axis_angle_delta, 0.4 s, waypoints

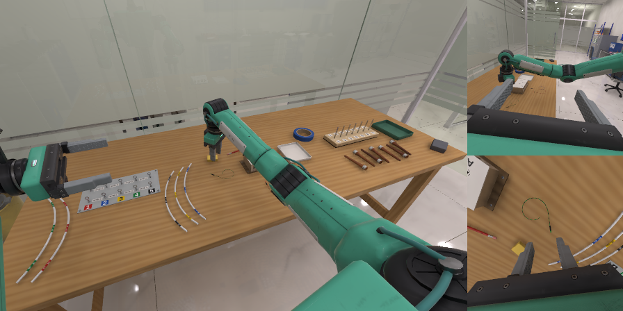R 773 -331 114, 7 3 -100, -59 81 -2, 40. L 577 22 366, -5 -100 -7, -99 6 -10, 110. Camera 131 -44 651, 68 -40 -61, -50 -86 0

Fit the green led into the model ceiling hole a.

right position: 0.4 0.3 -1.2; rotation: -0.04 0.45 -0.89 7.0
left position: 0.0 0.0 0.0; rotation: -0.62 -0.70 -0.35 0.1
